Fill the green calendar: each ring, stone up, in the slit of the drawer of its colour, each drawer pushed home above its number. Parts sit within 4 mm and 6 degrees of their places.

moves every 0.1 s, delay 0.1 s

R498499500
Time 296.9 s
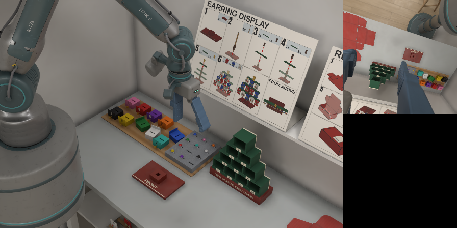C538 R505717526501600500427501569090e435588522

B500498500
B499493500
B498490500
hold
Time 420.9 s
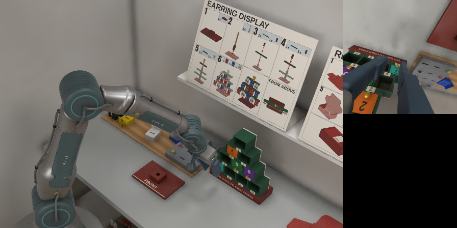C538 R530791552528592529427501568032e438680506

R474504549498499502500
R490505550498500503500
R507506550498500503500
R520507544
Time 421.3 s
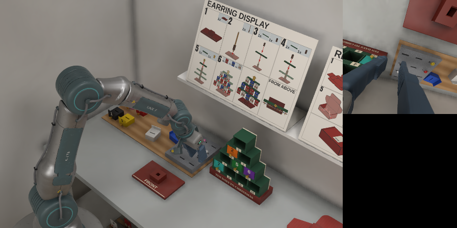C538 R521793572525593525427501568032e437681514

R525507536500499502500
R524508527500499501500
R519510521
R512509514
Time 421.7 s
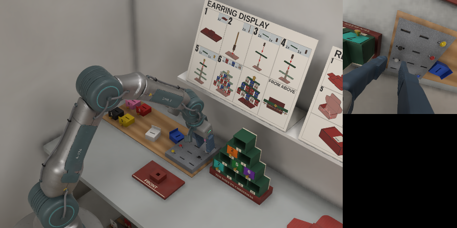C538 R530797588522595523426500568032e448688525

R507506508
R503503503
hold
R500499499500500500500
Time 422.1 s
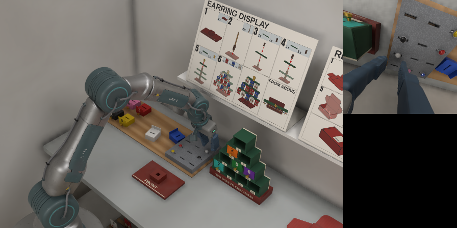C538 R533800592522595524426501567032e453691528

hold
hold
hold
R500505500500501500500
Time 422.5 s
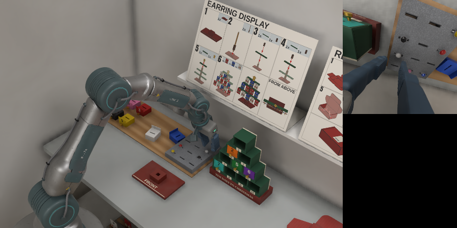C538 R534800592522595523426500567032e453692528

R501511500
R501513500500501500500
R501508499
R501503497499501498500
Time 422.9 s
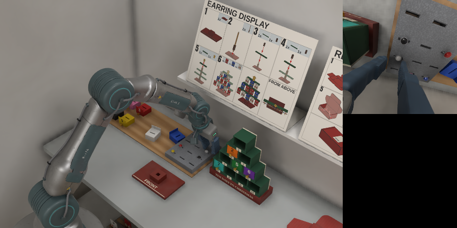C538 R534805592522595523427500568032e454693529

R503500495497502496500
R504498495495503494500
R504496495494503494500
R506496493
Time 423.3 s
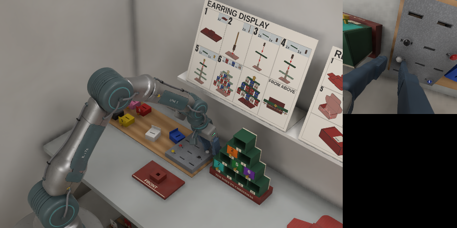C538 R536805591528594518429508570032e454693530

R506495493500500499500
R506497493
R503498496
R500498498500500501500
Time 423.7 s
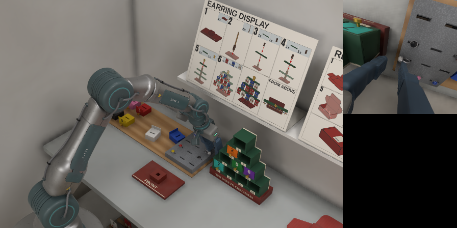C538 R538804588530594517430510570032e454693530

R498497501501499502500
R495497504503498504500
R491497506505498505500
R488496506506498506500
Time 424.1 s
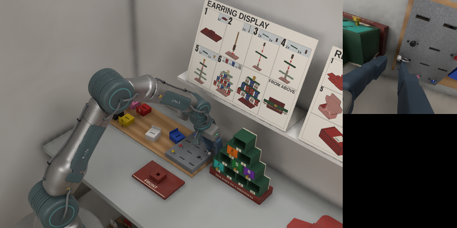C538 R538804589526595519428505569032e455693529

R487496504506497505500
R490500501505497505500
R493503498505498505500
R497505498
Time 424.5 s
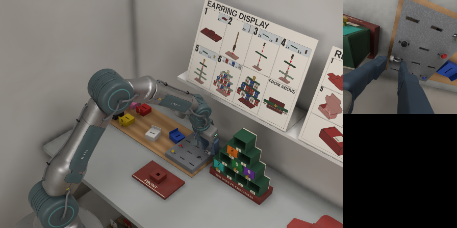C538 R533803590518595527426495567032e454692527

R498504499
R499503500
R499502499
hold
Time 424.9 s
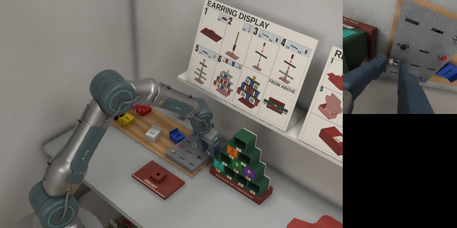C538 R533805590516594529426492566032e456693527

hold
hold
R499499500500500500493
hold
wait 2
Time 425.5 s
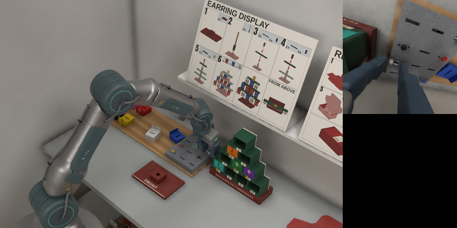C538 R533806590516594529426492566028e456693527

R498498499500499500495
R494486496
R488473493
R474468500498499501500
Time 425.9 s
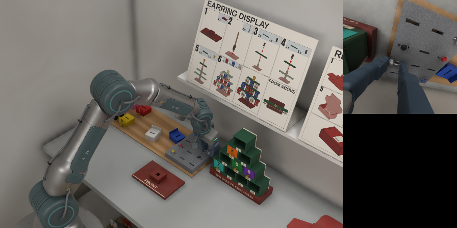C538 R532803589515594529425492566027e453690525

R461476513495497502500
R453488525493495504500
R451496530493495504500
R451500531493495504500
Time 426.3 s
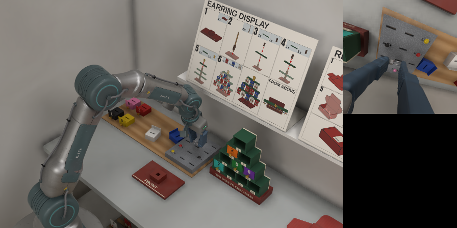C538 R519795593512596525423494564027e446687526

R450500532493494504500
R451499532493494504500
R452500531493494504500
R455500529493495504500
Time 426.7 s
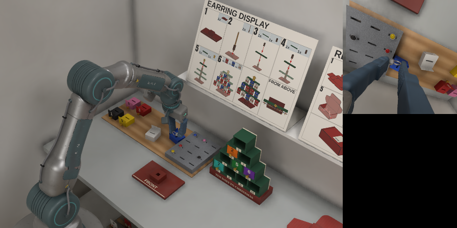C538 R499795606506599515419496558027e440687533

R458502526494496503500
R467505521495497503500
R475510515497497502500
R487513508
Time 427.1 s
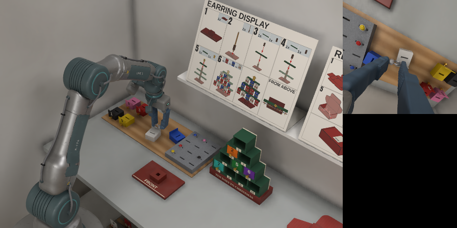C538 R482796617502600506416499554027e436690541

R494511503500499501500
R499507499
hold
hold
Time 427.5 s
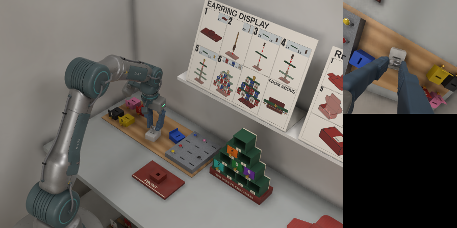C538 R478801620500600504415498552027e436692544

hold
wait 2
R501498499
R501498498
hold
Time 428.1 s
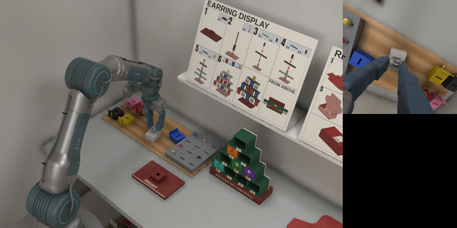C538 R479801620500600504415498552027e436692544

hold
hold
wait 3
R500502498497501498500
R500505497495502496500
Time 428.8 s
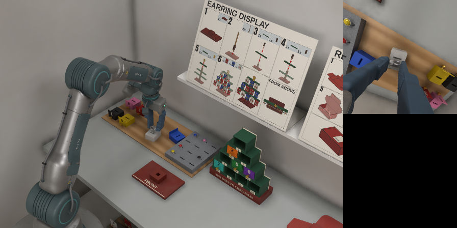C538 R479801619500600504415498552027e436692544

R500507498495502497500
R500506499
R500505499500500500500
R500504499
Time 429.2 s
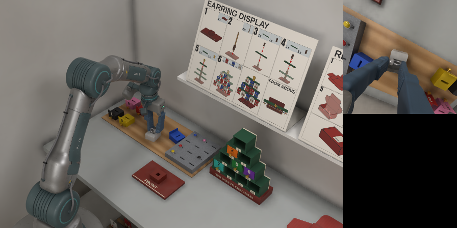C538 R479805619504600499416504554027e436694547

R500503499
R500503499
hold
hold
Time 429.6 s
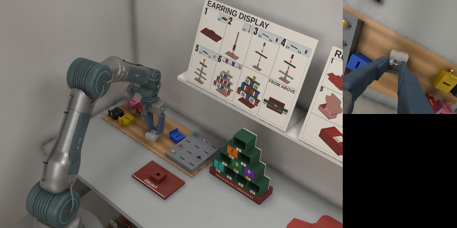C538 R479806619504600499416504554027e436694547

R499499499
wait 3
R499499498500496500500
R499499497500493500500
R498499497500489500500
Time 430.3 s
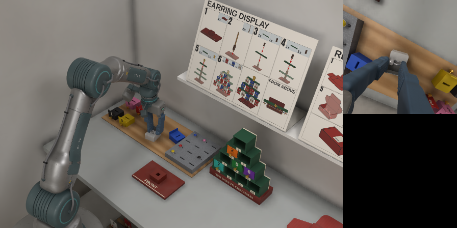C538 R479806619504600499415504552027e436694547

R498499497500487500500
R497499497500486500500
R497499496500486500500
R498499497500488500500
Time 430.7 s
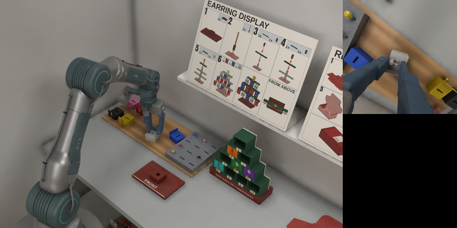C538 R478806618504600500407504537027e436693547

R498499497500491500500
R498499498500494500500
R499499498500496500500
hold
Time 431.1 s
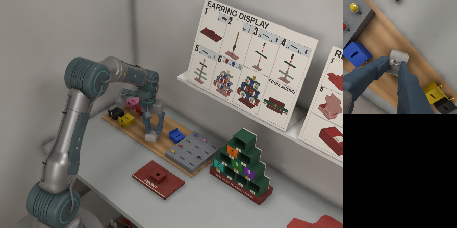C538 R477806617504600500403504524027e435693546

R500499499500499500500
hold
hold
R500499499500500500510
R500499499500500500505
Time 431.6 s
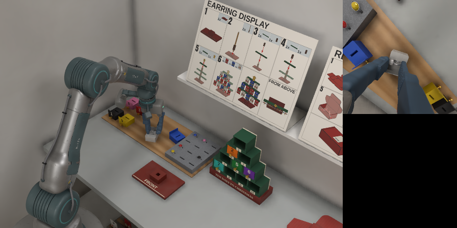C538 R477806617504600500402504522027e435693546

hold
hold
R499496499500499501500
R497492499500498503500
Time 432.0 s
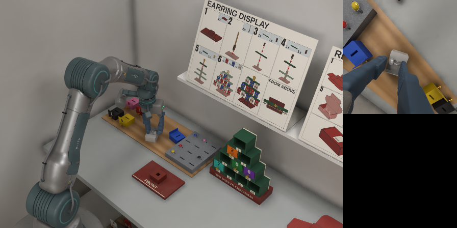C538 R477806617504600500402504522032e435693546

R497488498500498504500
R500488495
R505490494
R511495494
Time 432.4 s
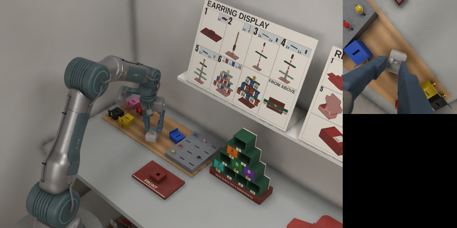C538 R477803616500600500402500519032e435692545

R510500496
R503505498
R497506500
R495506500
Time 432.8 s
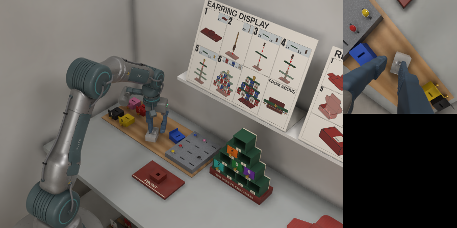C538 R479803615500600500402500520032e437692544

R496505500
R497505500
R498500500
R499492499
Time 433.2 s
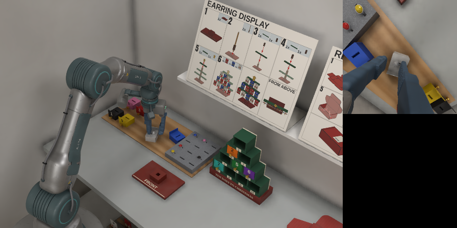C538 R478806616500600500402500520032e437693545

R504488498
R513491496
R514498496
R506504498
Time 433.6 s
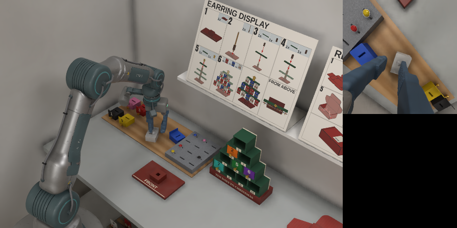C538 R481803615500600500402500520032e437692544

R496507499
R491507500
R492507500
R495506500
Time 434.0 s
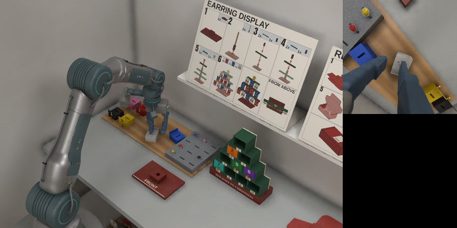C538 R480804615500600500402500520032e437693545

hold
hold
R498494499500505500517
R498485498501511500500
R500484499503522499500
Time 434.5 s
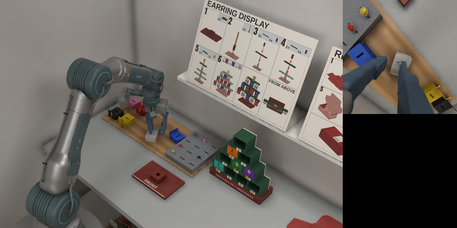C538 R480804615500600500402500522032e437693545

R502491499505531498500
R503498501505536497500
R503499502504537496500
R503498502504537495500
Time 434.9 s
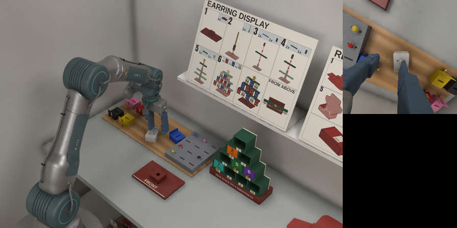C538 R480801616503600504418500557049e435690541

R504498502504537495500
R504499501503537495500
R505499501502538495500
R504499501501538494500
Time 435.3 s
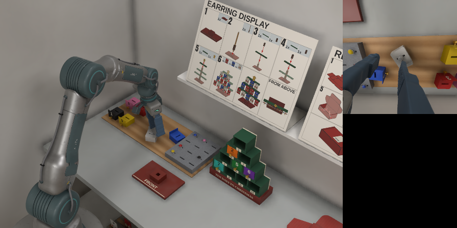C538 R482800617514599505464500593049e433690542

R504498501500537494500
R504499500500537493500
R504498500499537493500
R503499499498537494500
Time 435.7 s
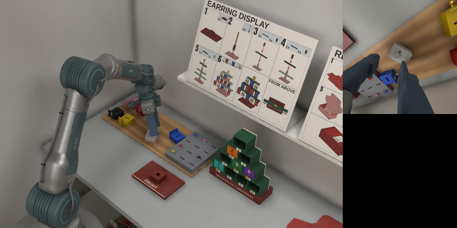C538 R484800617522597496517501599049e432692546

R503498500498538495500
R503499500497538495500
R502498500496537495500
R502499499495537495500
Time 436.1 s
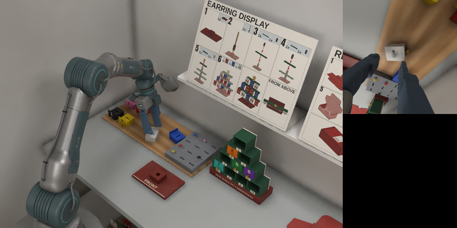C538 R485800618523596482559501580049e434696552

R502498499495537496500
R501499500495537497500
R501498500495537498500
R500499500494534499500
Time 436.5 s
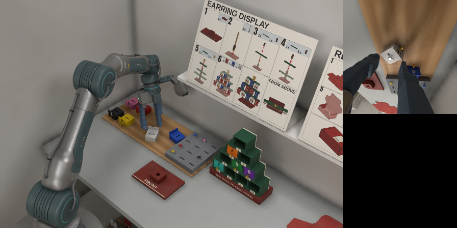C538 R486800618512593464594500533049e440707562

R501498500495531499500
R500499500496526499500
R500498499497521500500
R499499499497515501500
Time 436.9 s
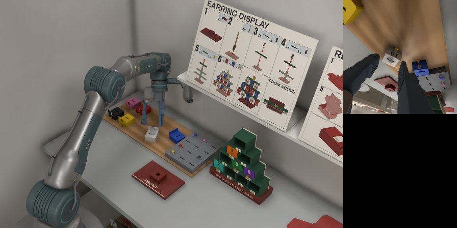C538 R486800619498590457600500496049e445714566

R500499499498509501500
R500499499499504500500
hold
hold
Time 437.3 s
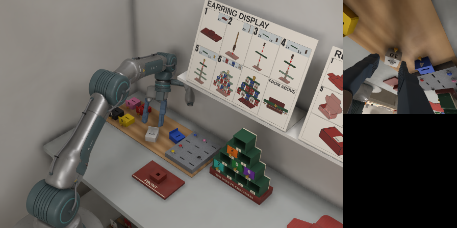C538 R486800619491589455598500480049e447717567

hold
R500504498500503500500
R501509497500505500500
R501515497500504500500
R500516498
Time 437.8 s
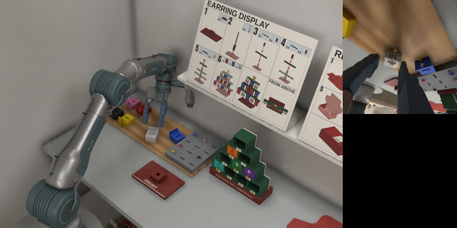C538 R486802619489589455597500477049e448718568

R500515499
R500512499
R499509499
R498506499
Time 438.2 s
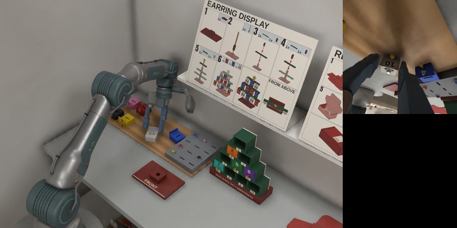C538 R486808619489589456597500475049e449720569

hold
R500500499
hold
hold
R500498499500500500491
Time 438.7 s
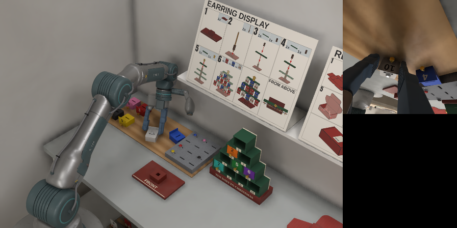C538 R486810619489589456597500475049e449721569

hold
hold
hold
hold
hold
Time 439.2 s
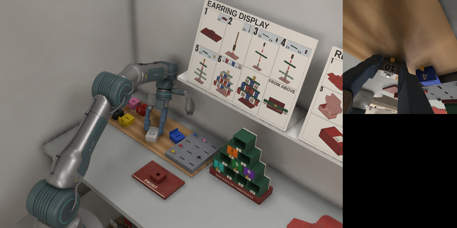C538 R486810619489589455597500475043e449721569

R500492499500500500497
R500480499
R502466495501498500500
R505458487501493500500
R512463474500484500500
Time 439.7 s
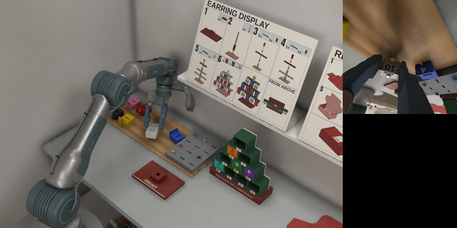C538 R487801618490589456597500477043e448715566

R520479461500474500500
R526494451500467500500
R528499448500464500500
R528500449500464500500
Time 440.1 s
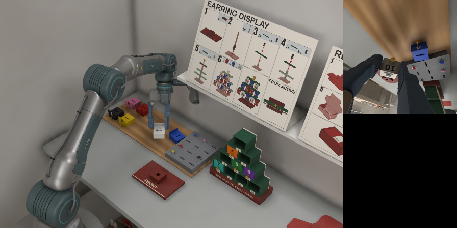C538 R494794605504589455600500509043e445705557

R528501449500465500500
R527501449500465500500
R527500450500464500500
R527500451501464499500
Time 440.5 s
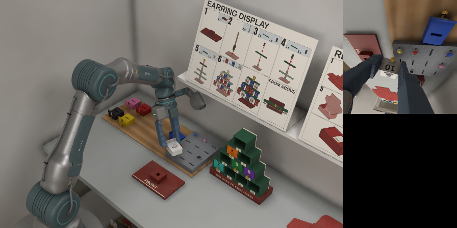C538 R505795584525589462583501556043e440692541

R528501452501465499500
R529501453501465500500
R530500454500465500500
R530500456500466500500
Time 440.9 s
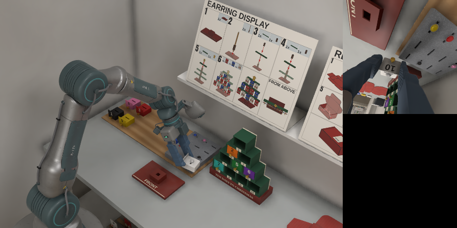C538 R517796565540589479545500589043e436683524

R528500459500467500500
R527501464500470500500
R523500469500475499500
R519500474500478499500
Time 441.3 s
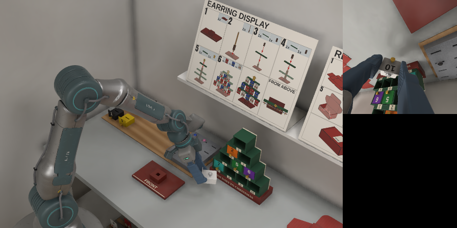C538 R529796548545589500500500600043e435680511

R517499476500480500500
R517499476500481500500
R517499476499481499500
R516499476499480499500
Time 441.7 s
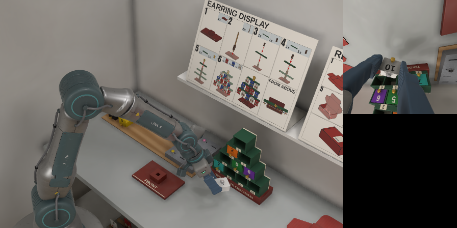C538 R537797538543589513472499596043e439680506

R517499476500479499500
R522501474500477500500
R526502475500475500500
R527504485500479499500
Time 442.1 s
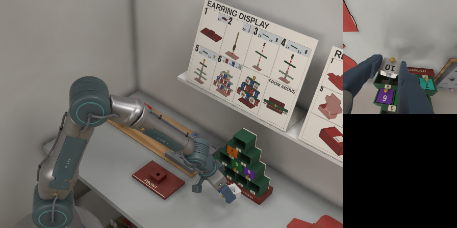C538 R547797526537589527441500581043e449684499

R524505498500486499500
R516505507499493499500
R509503507
R503500504
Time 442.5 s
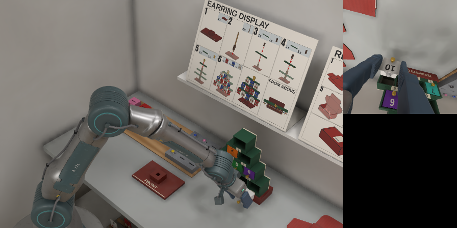C538 R556800526531589533428500569043e458688499

hold
hold
hold
hold
R499498501501499500500
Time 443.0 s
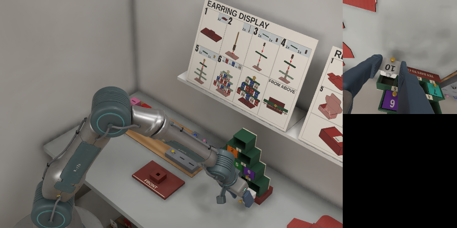C538 R556800526532589532428501569043e458688499

R498498501
R498499501500500500500
hold
hold
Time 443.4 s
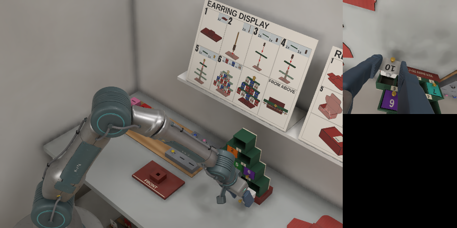C538 R556800527532589533428500569043e458688499

hold
R499498500502498499500
R500497502503497498500
R502498503
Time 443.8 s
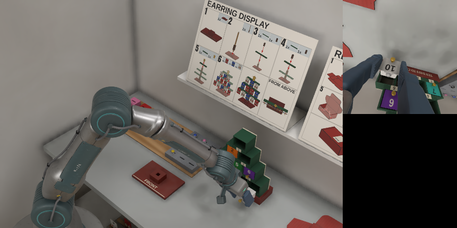C538 R556800527532588535426500568043e458688499

R504498506
R506499508
R508499510
R510499512
